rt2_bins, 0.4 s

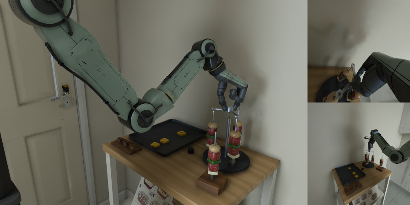R 720 -127 245, 1 -1 -100, 79 -62 1, 11, tips 21 34 148, 21 74 150, 8 54 76, -14 51 67. Base. Camera -153 -614 584, 65 69 -32, 73 -69 -1

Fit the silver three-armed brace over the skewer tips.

0 128 128 122 128 128 128 255 127 127 129 128 126 128 128 128 128 128 128 128 128 128 128
